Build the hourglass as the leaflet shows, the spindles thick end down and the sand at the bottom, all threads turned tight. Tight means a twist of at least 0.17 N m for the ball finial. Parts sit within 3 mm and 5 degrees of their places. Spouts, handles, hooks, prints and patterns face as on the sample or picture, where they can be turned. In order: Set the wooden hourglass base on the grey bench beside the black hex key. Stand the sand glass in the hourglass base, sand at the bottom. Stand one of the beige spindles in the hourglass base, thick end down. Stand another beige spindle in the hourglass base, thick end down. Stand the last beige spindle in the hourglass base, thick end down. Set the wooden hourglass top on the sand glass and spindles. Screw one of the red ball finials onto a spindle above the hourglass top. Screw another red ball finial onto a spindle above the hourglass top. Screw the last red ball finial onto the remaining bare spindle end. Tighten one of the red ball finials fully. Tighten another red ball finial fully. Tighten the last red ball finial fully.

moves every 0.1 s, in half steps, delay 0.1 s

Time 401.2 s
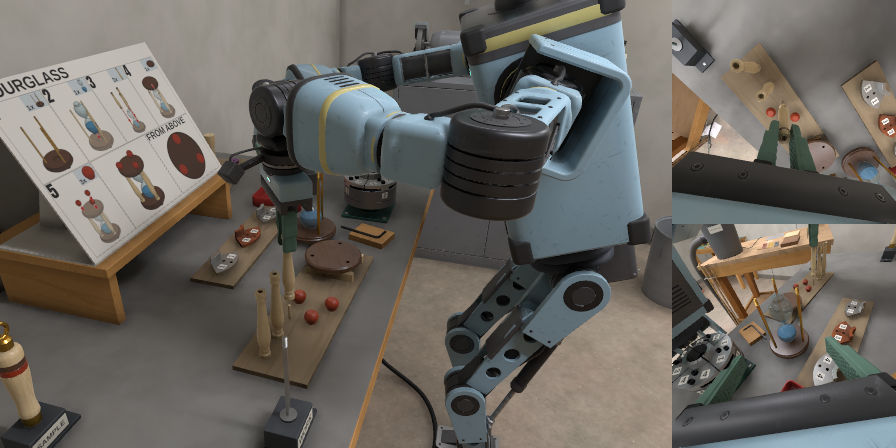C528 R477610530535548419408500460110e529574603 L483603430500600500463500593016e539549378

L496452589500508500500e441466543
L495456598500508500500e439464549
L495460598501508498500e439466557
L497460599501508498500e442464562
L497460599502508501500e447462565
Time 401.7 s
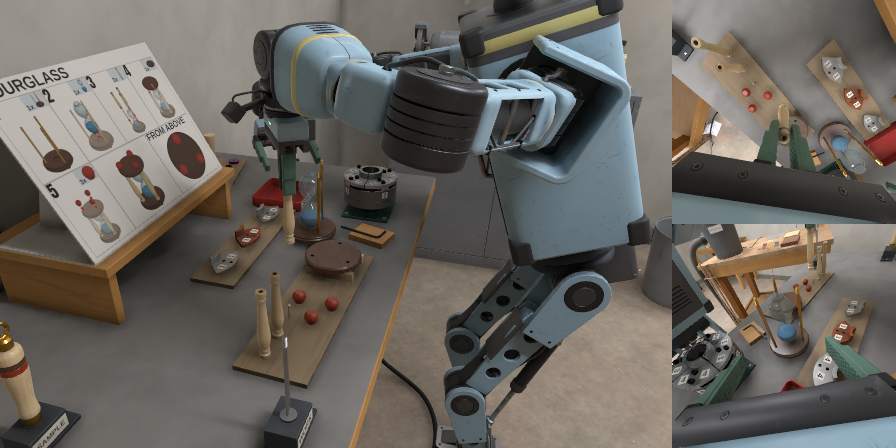C528 R477610530535548419408500460110e529575604 L481590453500600499470501595016e524540390

L495464598502508501500
L495464598500508500500
L497460599500508500500
L496462596500508500500
L497466592503508500500e470470577
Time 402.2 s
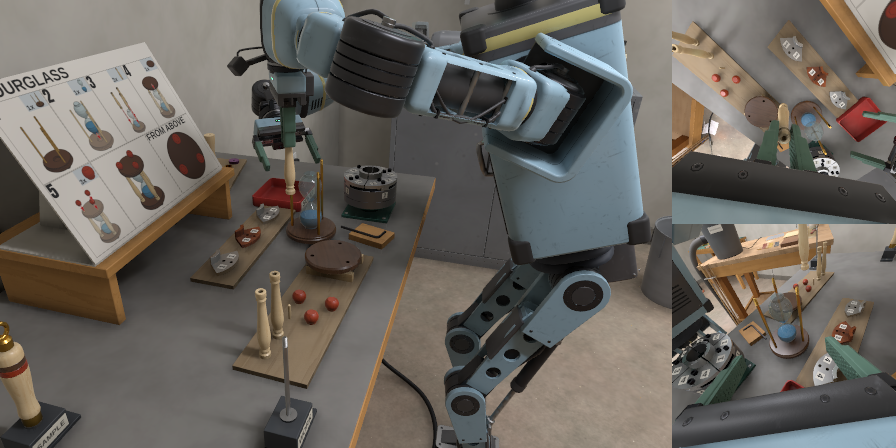C528 R477610530535548419408500460110e529574603 L480579481500600499477501597016e510531411

L497470582503506500500e479472572
L499484559500504500500
L500498534500504500500
L499504514502502501500
hold
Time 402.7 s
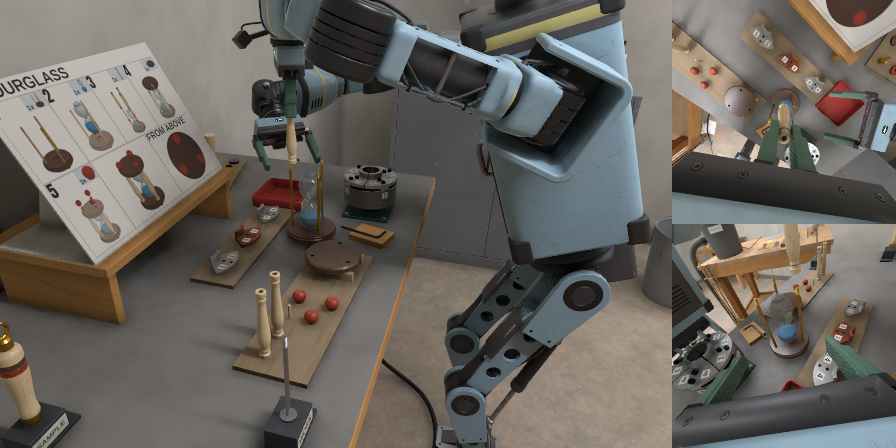C528 R477610530535548419408500460110e529574603 L479573500501600499483501598016e504526428

R500500500
hold
hold
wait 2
L498502509
L496504519
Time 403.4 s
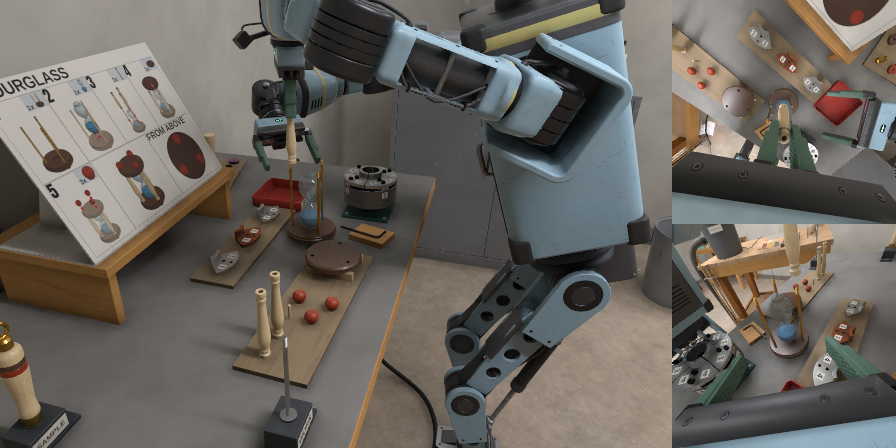C528 R477610530535548419408500460110e529574603 L479573500500600500483500598016e504526428

L495504521
L495504516
L498506513
L497506508
L498508503
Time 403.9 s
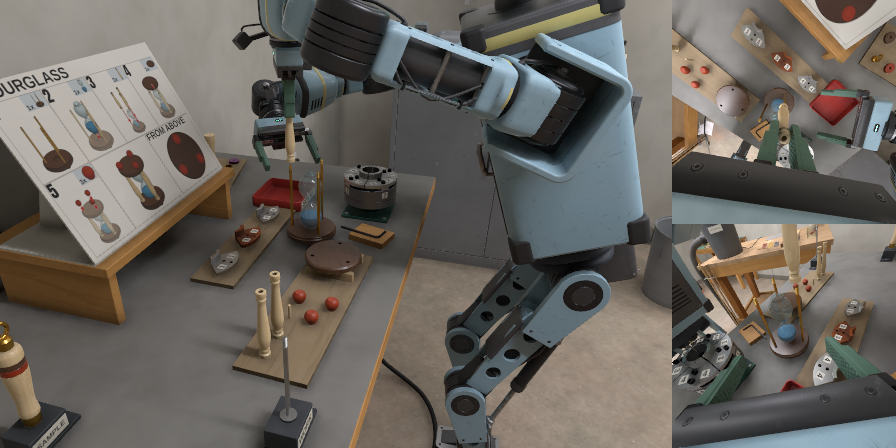C528 R477610530535548419408500460110e529574603 L478574505500600500483500598016e503526432

L500510500
L500512500
L500512500
L500508500
hold
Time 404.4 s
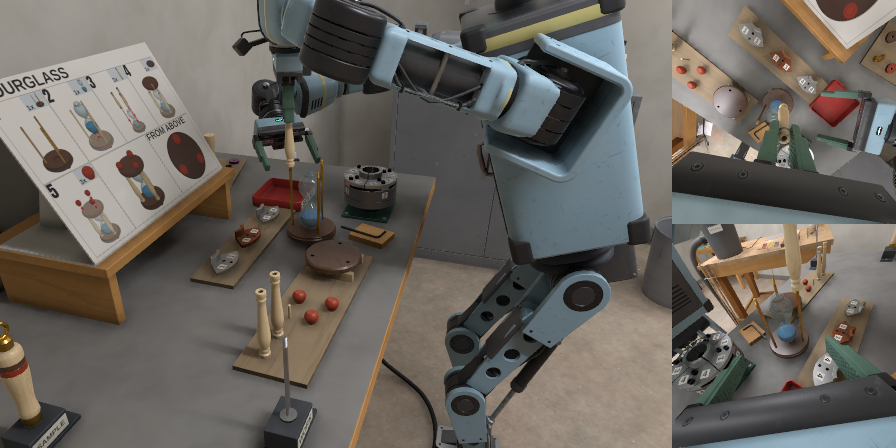C528 R477610530535548419408500460110e529574603 L478577505500600500483500598016e502528432

hold
L500518500
L500538500
L500564500
L500580500e491532498
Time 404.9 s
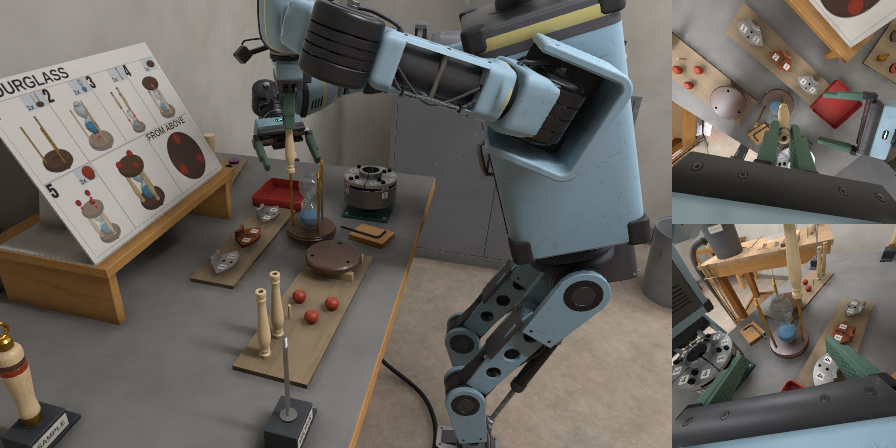C528 R477610530535548419408500460110e529574603 L478582505500600500483500598016e502530432

L500590500e491536498
L500588500e490538503
L500578500
L500566500
L500548500
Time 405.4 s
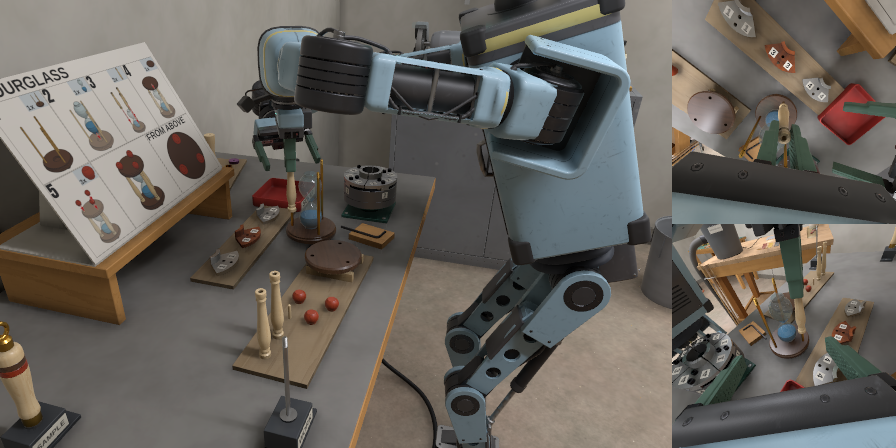C528 R477610530535548419408500460110e529574603 L478604505500600500483500598016e499540432

L500528500500500500512
L500512500
L500504500
hold
hold
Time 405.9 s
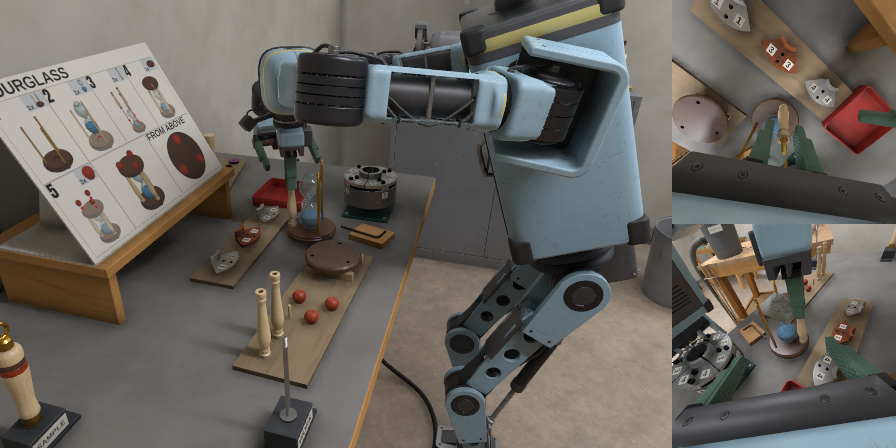C528 R477610530535548419408500460110e529574603 L478612505500600500483500598028e499544432

hold
L500484500
L500466500
L500446500
L501432496
L500438480500498500500
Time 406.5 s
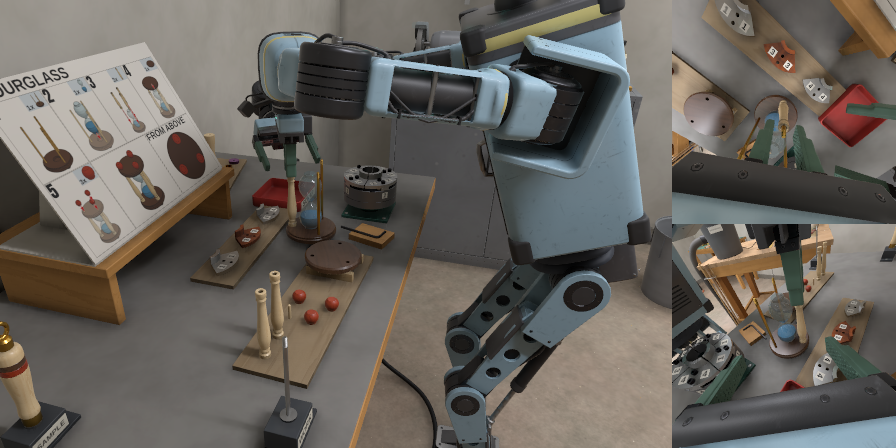C528 R477610530535548419408500460110e529574603 L478603505500600500483500598028e499541432

L501454458500496500503e516474465
L500474426500494500500e525486436
L500488398500494500500e535498412
L501502387498492499500e542508406
L500502388498492499500e546514410
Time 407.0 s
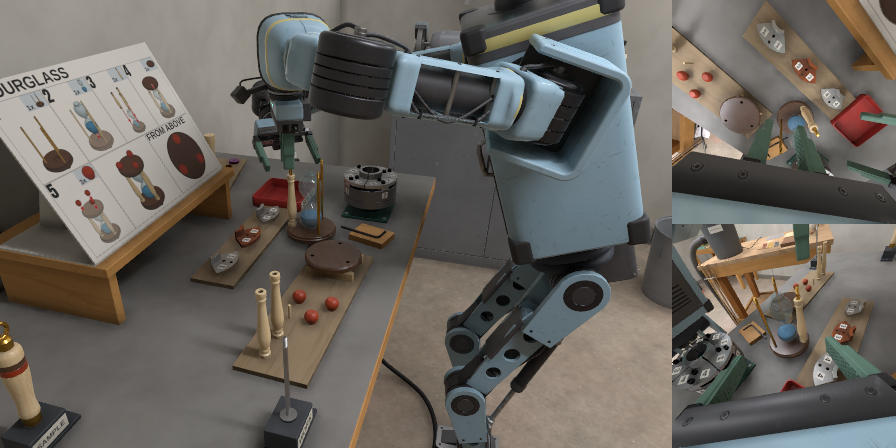C528 R477610530535548419408500460110e529574603 L478594486500600500478500598031e505536417

L501504391500494500500e552512416
L501504391500494500500
L500504388500492500500
L500506388498492499500
L500504388498492499500
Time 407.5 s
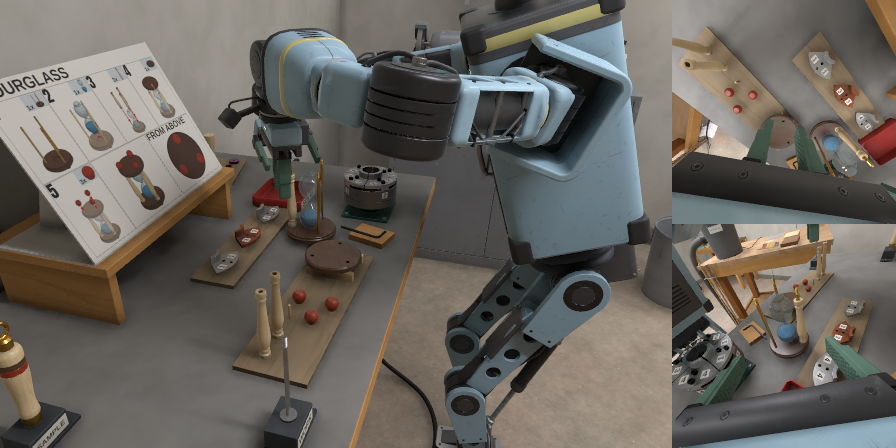C528 R477610530535548419408500460110e529574603 L479595456500600501471499596031e520540394

L502504390497492500500
L502506390497494500500
L501510391500494500500
L500520406500492500500
L500532426
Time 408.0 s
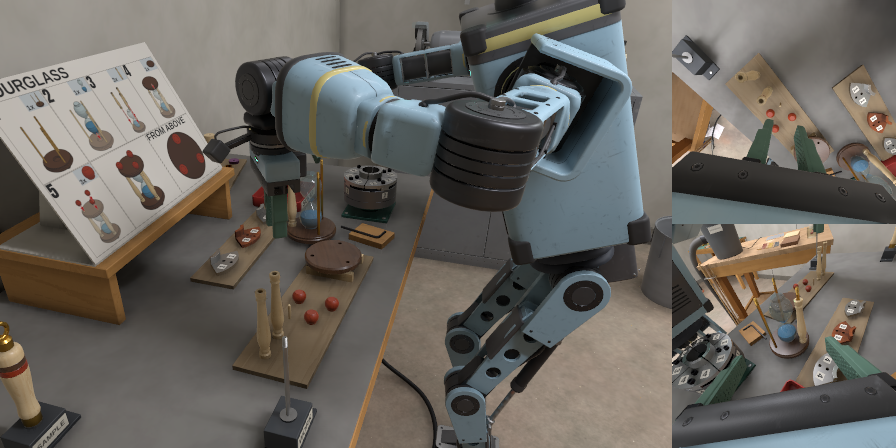C528 R477610530535548419408500460110e529574603 L479597426500600501465499594031e538547379

L499536457497496500500
L499534484
L500520497
hold
hold
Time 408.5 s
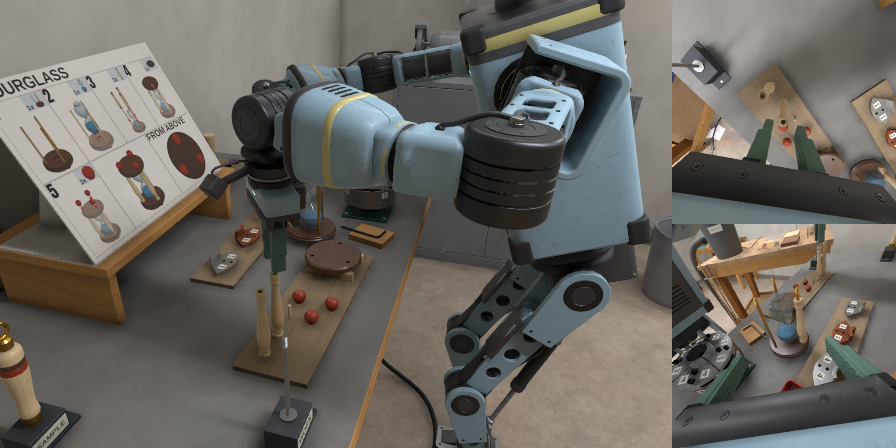C528 R477610530535548419408500460110e529574603 L479605418500600499462501593031e543551376

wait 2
L498514499
L500528497
L500536497
L498538499
L500532500
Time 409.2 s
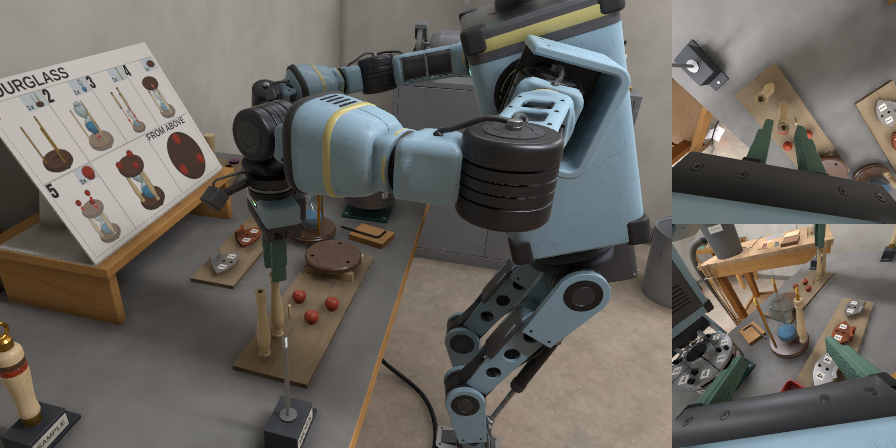C528 R477610530535548419408500460110e529574603 L479610417500600499462501593031e543552376

L500522500e497496500
hold
hold
hold
L500500500500500500478
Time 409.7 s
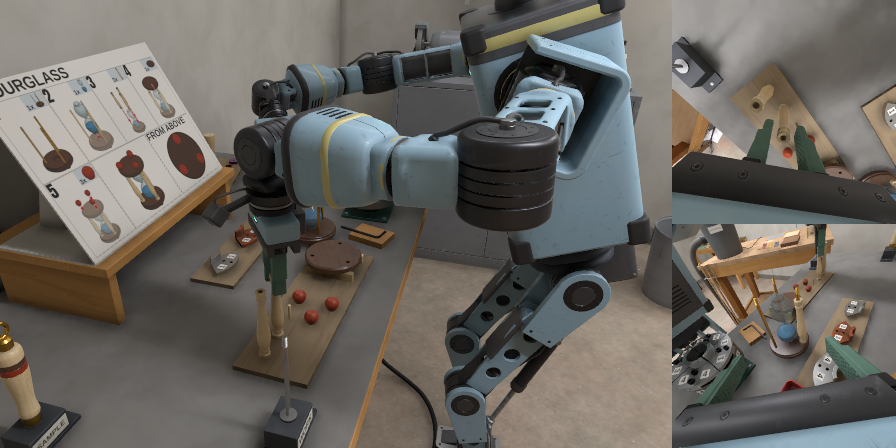C528 R477610530535548419408500460110e529574603 L479615417500600499462501593031e543551376

hold
hold
hold
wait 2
L500490500
L500476500
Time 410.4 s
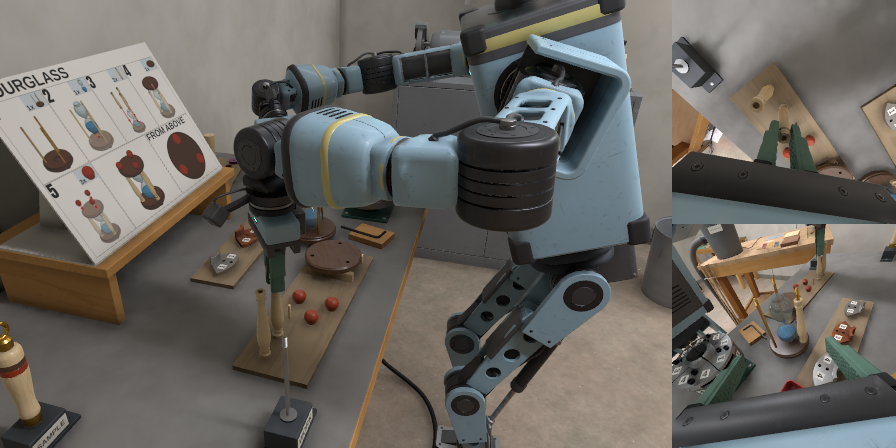C528 R477610530535548419408500460110e529574603 L479615417500600499462501593016e543551376

L500458500
L502446504501504498500
L503438522501518498500
L506438546500532500500
L511444573500540500500
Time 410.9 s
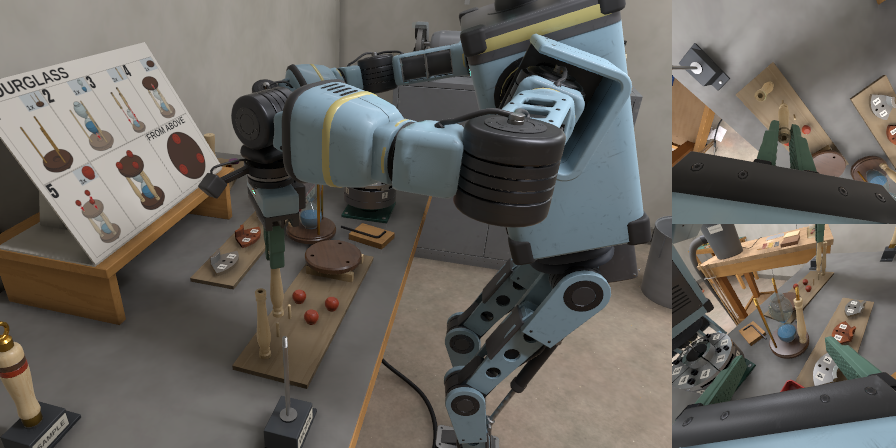C528 R477610530535548419408500460110e529574603 L479603419500600500468500595016e543550376

L514452592500544500500
L514458599500546500500e451466533
L514460602500548500500e449460539
L514460602500548500500
L514464602501546498500
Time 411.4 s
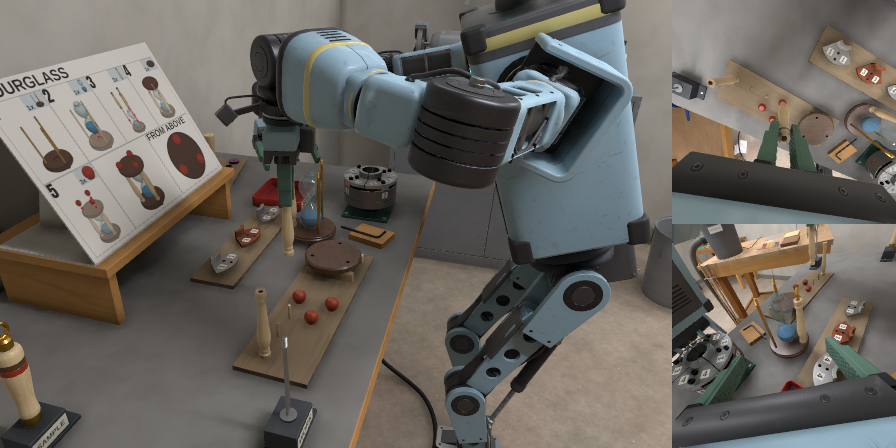C528 R477610530535548419408500460110e529574603 L482589443500600500510500600016e531542384

L514462602501546498500
L514462602500546500500
L514462602500546500500e449462569
L515462601500546500500e455462574
L515464598502544501500e460468575
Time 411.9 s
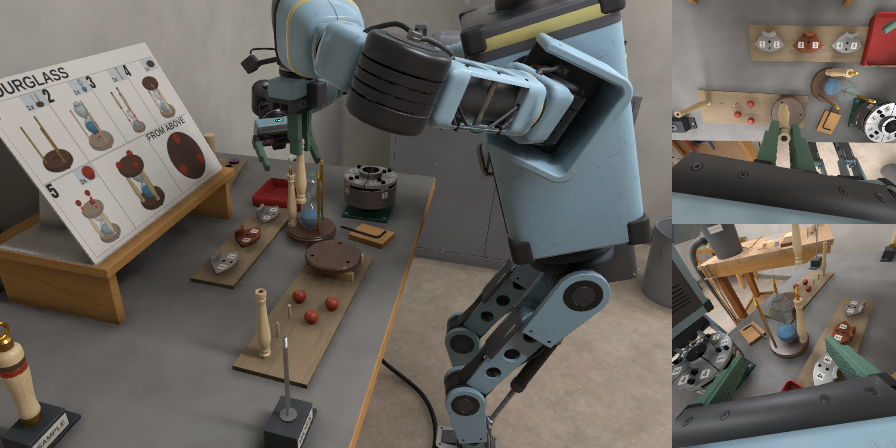C528 R477610530535548419408500460110e529574603 L486579472500600499552501586016e516533401

L514470589503540500500e467474572
L510484564501530498500
L506498536500518500500
L502504514502508501500
L500502503
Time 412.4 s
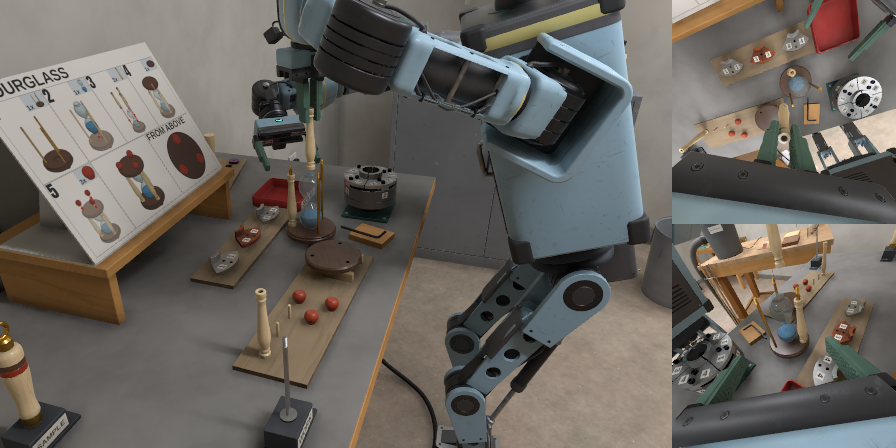C528 R477610530535548419408500460110e529574603 L489573492500600500576500565016e508527418

hold
hold
hold
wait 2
L506502505
L513502509
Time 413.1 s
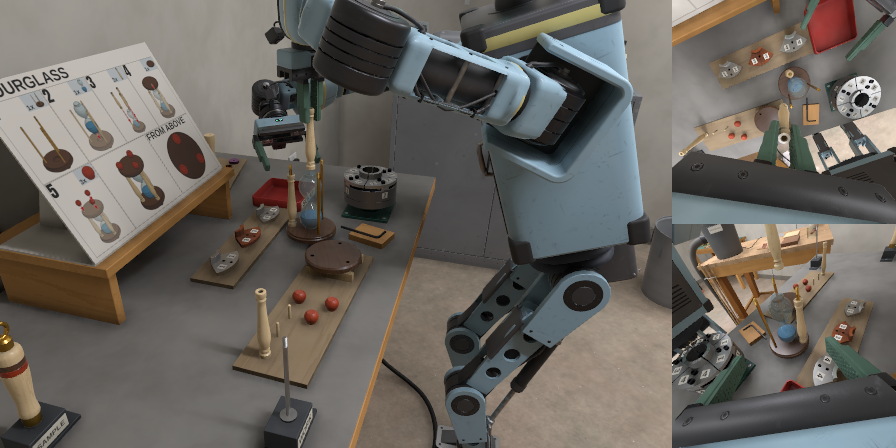C528 R477610530535548419408500460110e529574603 L490573492500600500577500564016e508527418

L514504511
L513504509
L510506507
L505506504
L502508501
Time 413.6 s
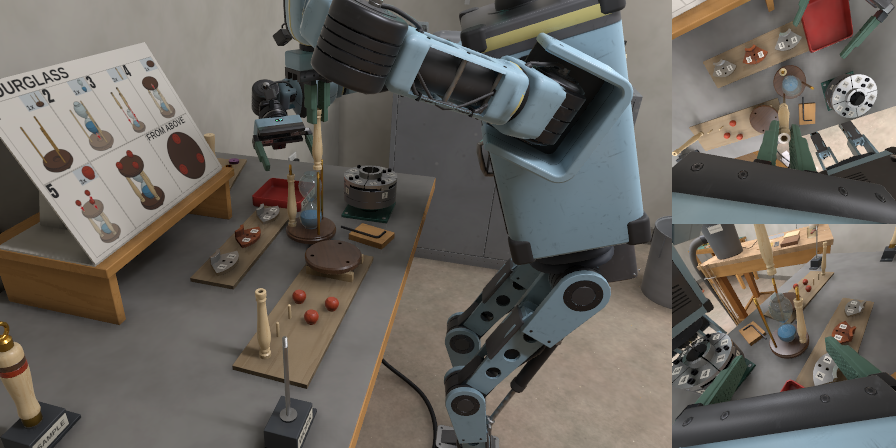C528 R477610530535548419408500460110e529574603 L493574495500600500577500564016e507527419

L500510500
L501512498
L501512498
L500508500
hold
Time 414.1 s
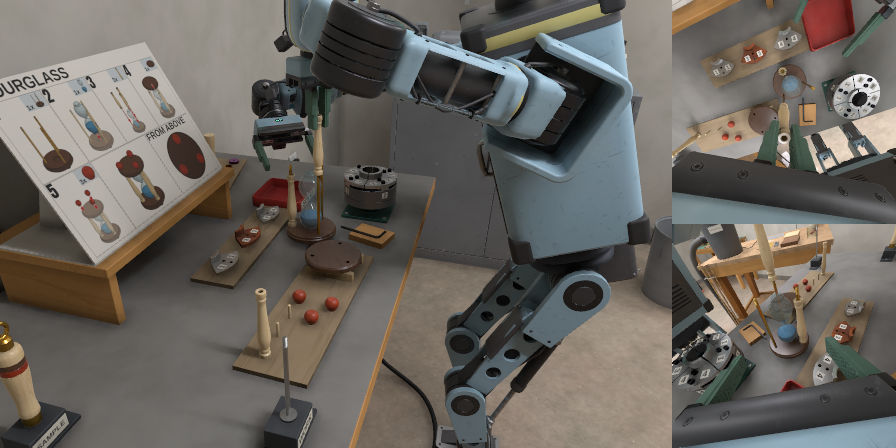C528 R477610530535548419408500460110e529574603 L493577494500600500577500564016e507528419

hold
L500518500
L500540500
L500562500e493524500
L500580500e492530501
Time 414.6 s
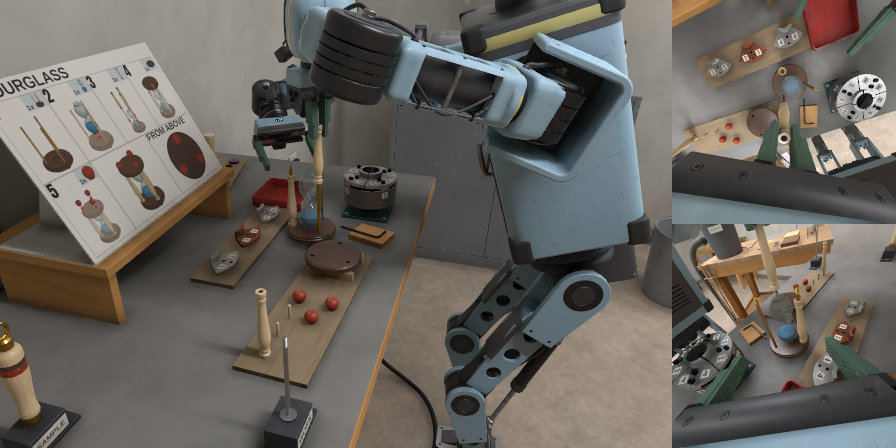C528 R477610530535548419408500460110e529574603 L493583495500600500577500564016e506531419

L500588500e490538500
L500586500500500500500e489542505
L500582500e490538503
L500566500
L500546500
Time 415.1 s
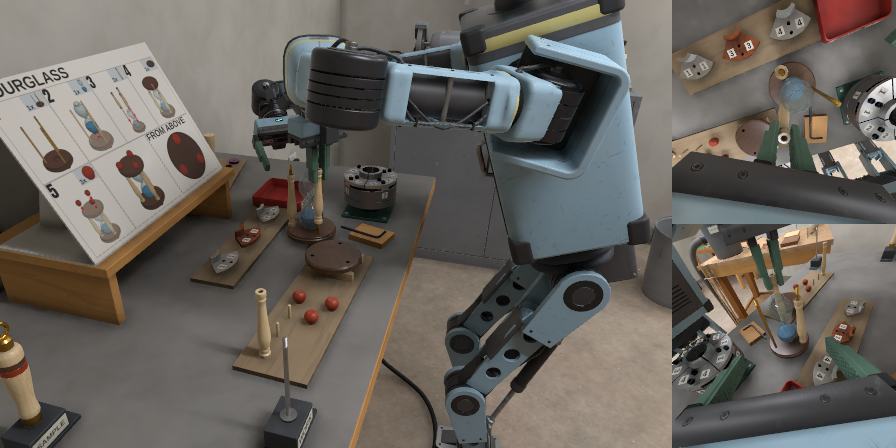C528 R477610530535548419408500460110e529574603 L493606495500600500577500564016e504540419

L500528500500500500512
L500514500
hold
hold
hold
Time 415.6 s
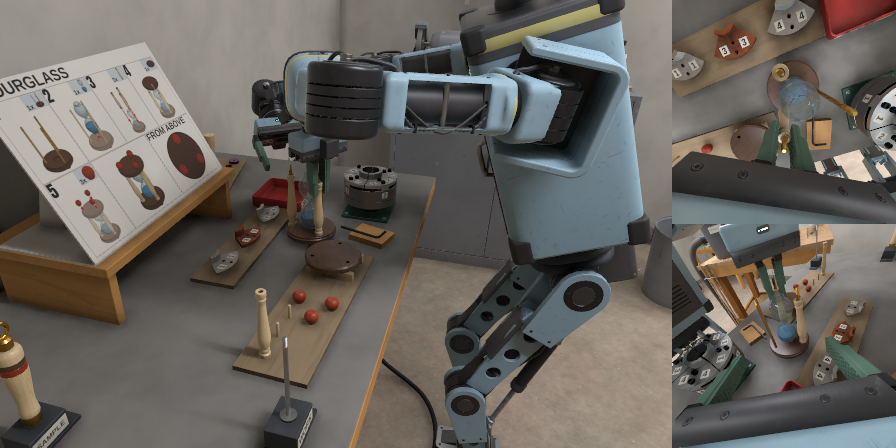C528 R477610530535548419408500460110e529574603 L493612495500600500577500564015e503544419

hold
hold
hold
L500482500
L500462500
L498444499
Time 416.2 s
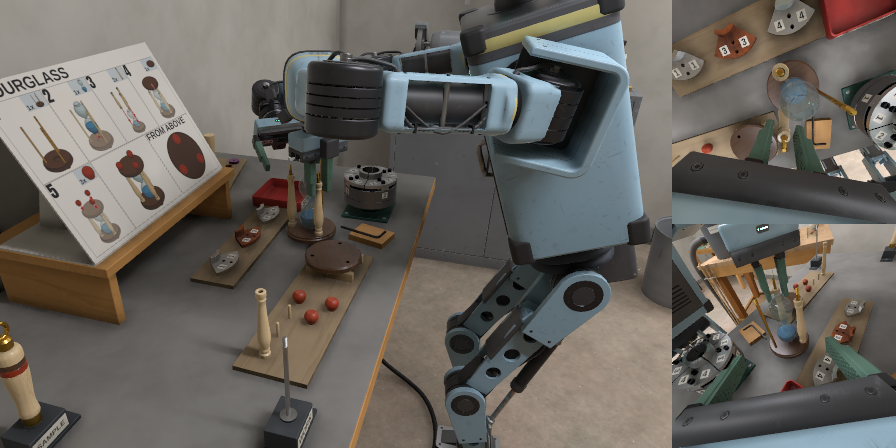C528 R477610530535548419408500460110e529574603 L493610495500600500577500564027e503543419

L499438494500498500500
L495454474500492500500
L490478446500486500503e527488450
L483490415500478500500e539498430
L479496397500474500500e549508420
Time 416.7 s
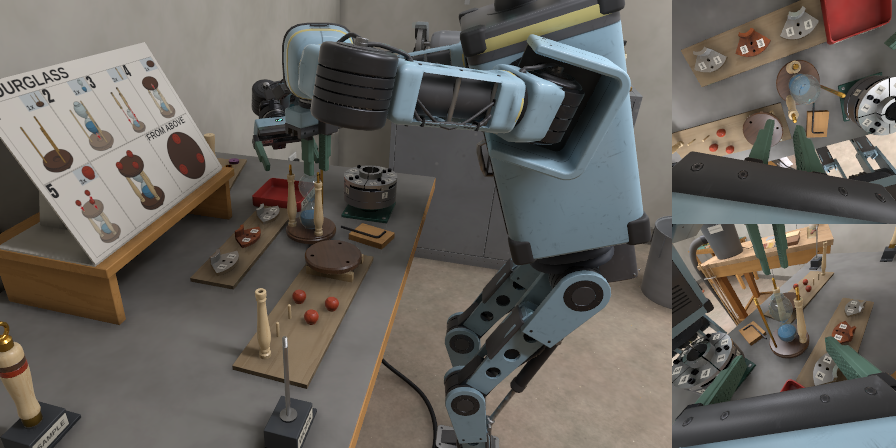C528 R477610530535548419408500460110e529574603 L492598489500600500573500568030e507538413

L476500391500472500500e556516417
L477500389500472500500e560514425
L479500390498472499500
L478498392497472500500
L477500389497472500500
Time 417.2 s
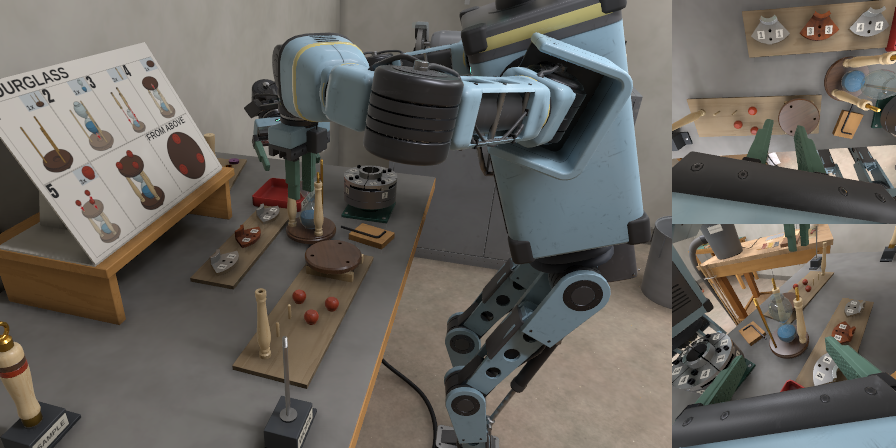C528 R477610530535548419408499460110e529574603 L486597459500600501553499585030e523541391

L476498391500470500500
L476498391500470500500
L477500389500472500500
L479502390500472500500
L479504393497472500500
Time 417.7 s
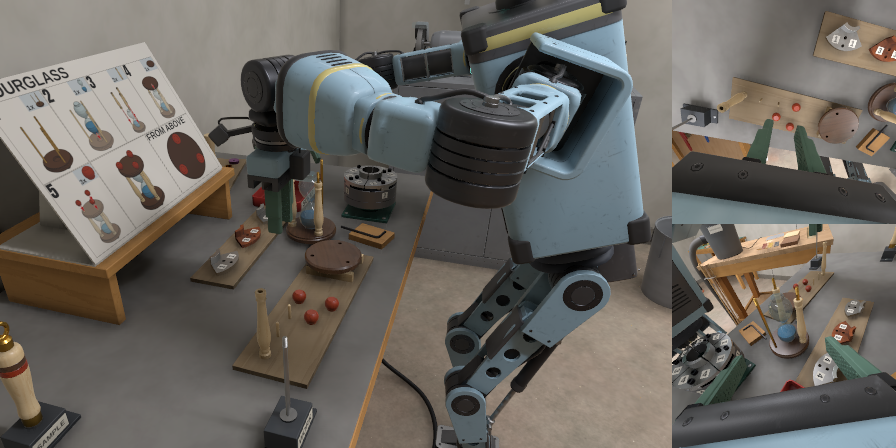C528 R477610530535548419408500460110e529574603 L480597429500600501527499596030e538547379

L480514406497474500500
L485528427500480500500
L490536456500486500500
L495532484499492502500
L498520499
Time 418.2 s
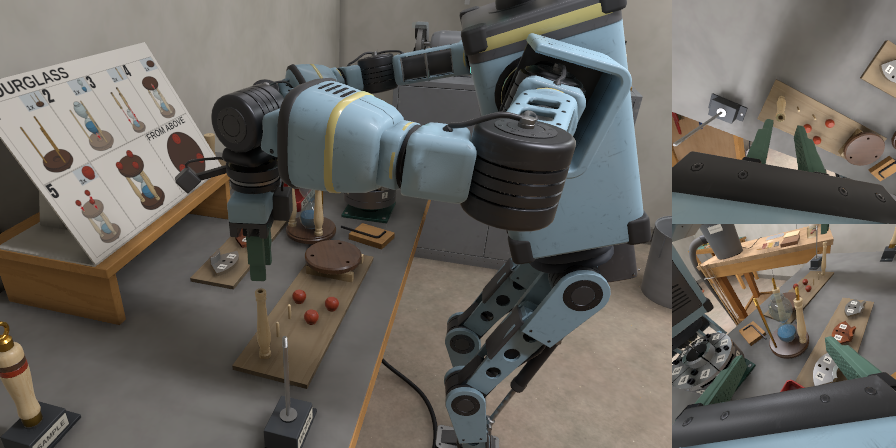C528 R477610530535548419408500460110e529574603 L475602407500600501507499600030e545551375

hold
hold
hold
hold
L500512497
L500526497
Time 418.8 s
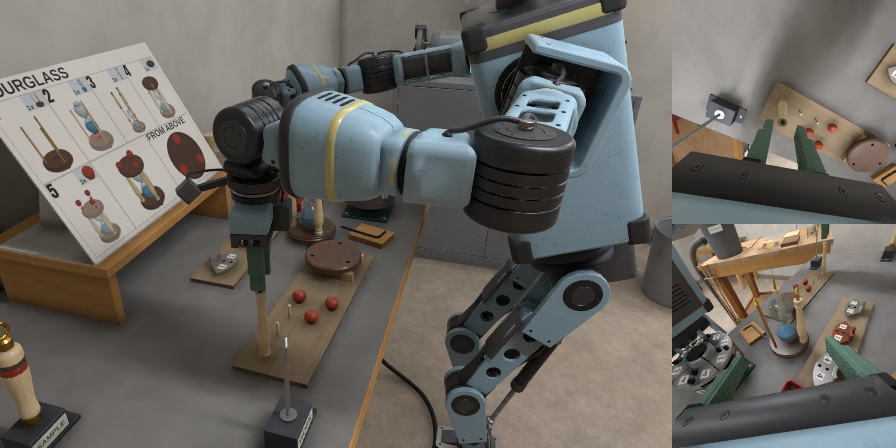C528 R477610530535548419408500460110e529574603 L475605407500600500505500600030e545551375

L500536497
L498538499
L500532500
L500520500
L500510500
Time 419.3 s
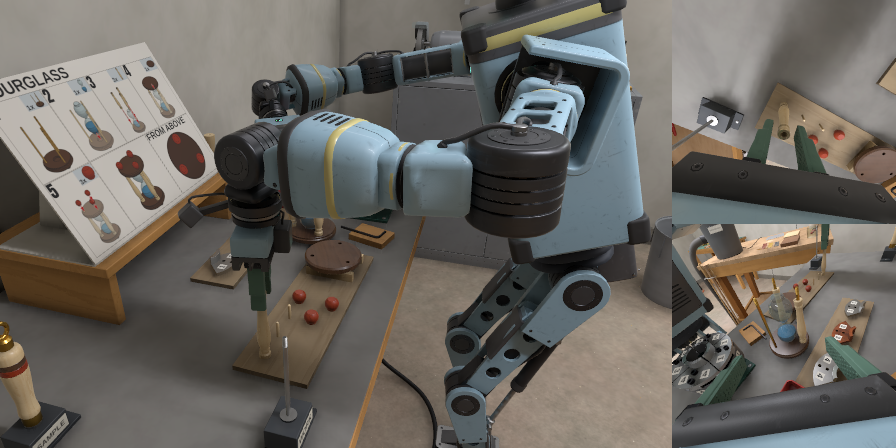C528 R477610530535548419408500460110e529574603 L475614406500600500505500600030e545553375

hold
hold
hold
L500500500500500500478
hold
hold
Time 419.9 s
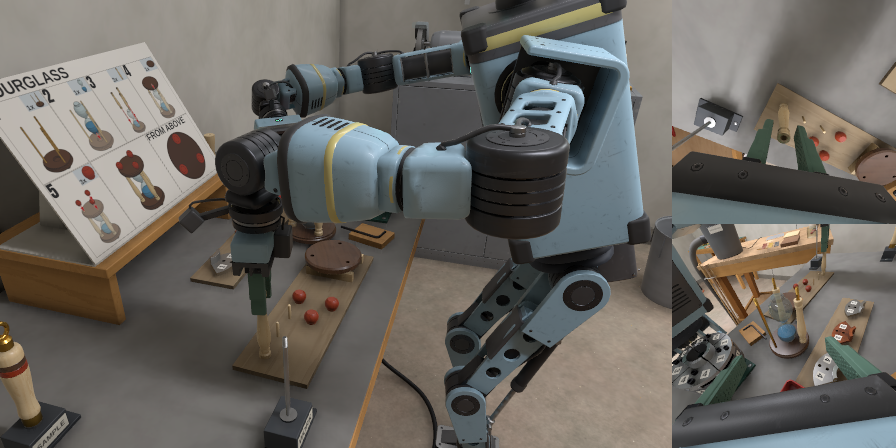C528 R477610530535548419408500460110e529574603 L475615406500600500505500600027e545553375

hold
hold
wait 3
L500488500
L500474500
L500458500
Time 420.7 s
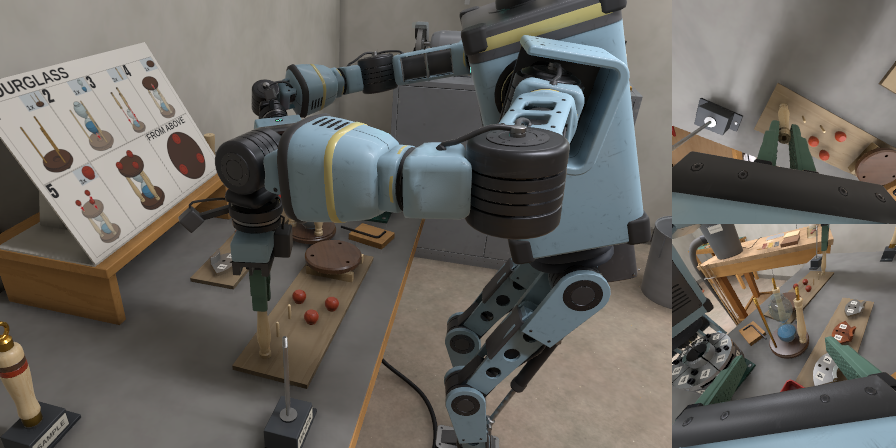C528 R477610530535548419408500460110e529574603 L475614406500600500505500600015e545553375

L502446504500498500500
L505442521500492500500
L511444543498486499500e486482505
L515448571500484500500e477480511
L518456590501480498500e472478514
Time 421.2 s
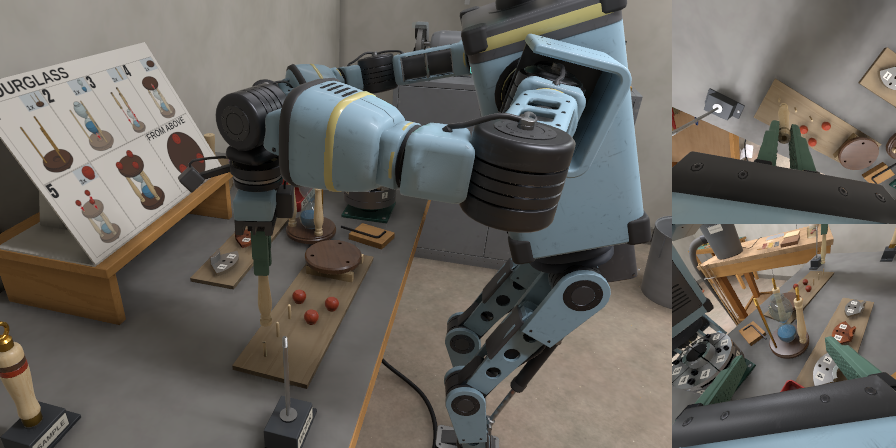C528 R477610530535548419408500460110e529574603 L476600411500600500500500600015e544550376

L522466598501480498500e462478522
L522468598500480500500e463476523
L522470598501480498500e457476528
L521468600503480500500e454470533
L521470600503480500500
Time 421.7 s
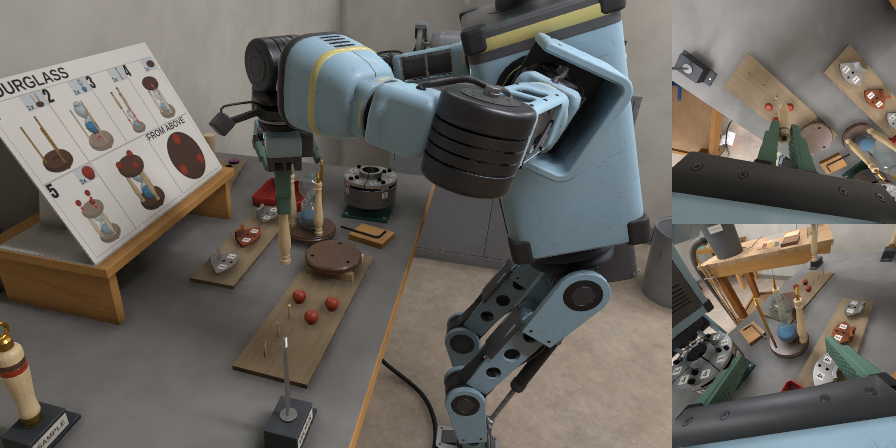C528 R477610530535548419408500460110e529574603 L482590437500600499481501598015e535543382

L522468598500480500500
L524468599500480500500
L523470601503478500500
L521470600503478500500e454462563
L522468598501480498500e456458570
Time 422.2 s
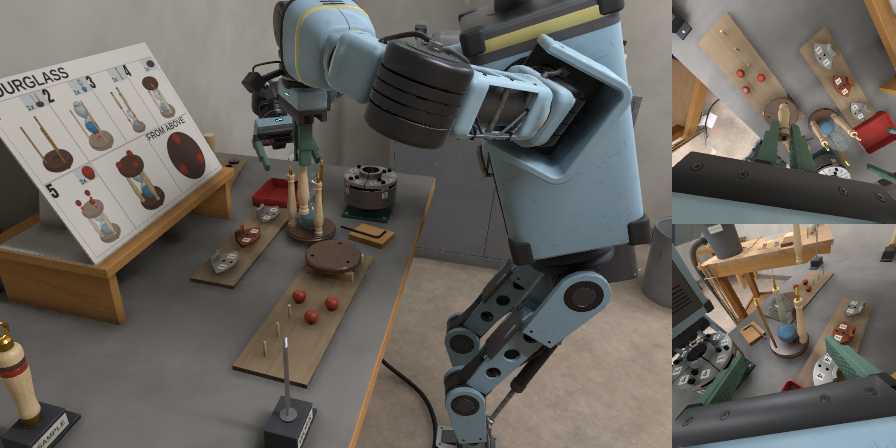C528 R477610530535548419408500460110e529574604 L488581464500600500462500592015e521535395

L522468598500480500500e461456573
L522470598500480500500e464460580
L523470601503480500500e470462582
L522472598503480500500e474464585
L521484590500482500500e479472579
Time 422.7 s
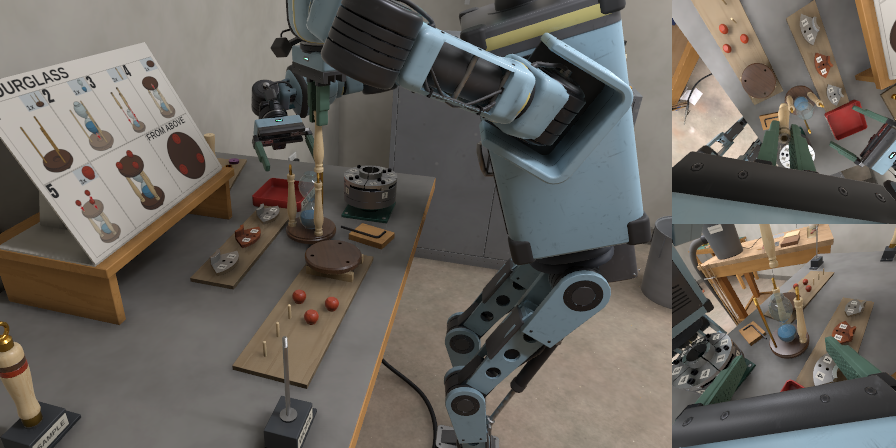C528 R477610530535548419408500460110e529574603 L494572492500600500445500583015e510523417

L518494577500484500500e484480573
L510512550500488500500e488494546
L505520524502494501500e495500521
L502514507e497504508
L500506500
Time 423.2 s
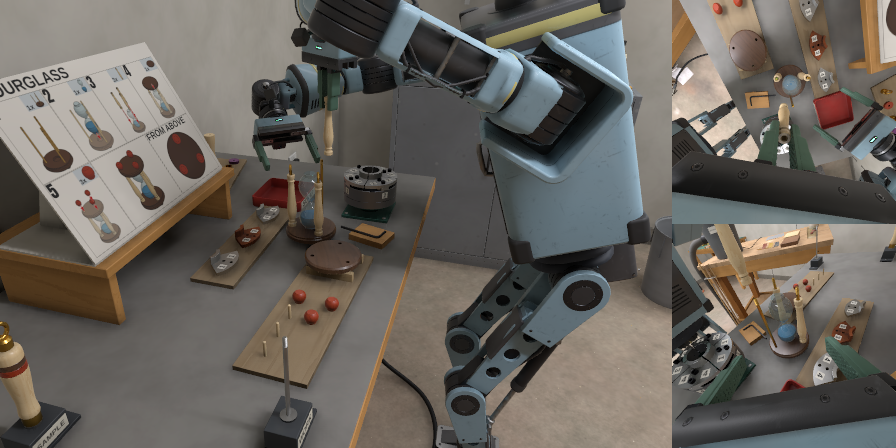C528 R477610530535548419408500460110e529574603 L498572509500600499434500575015e506519432

L500498500500500500500
hold
hold
hold
hold
L492502507
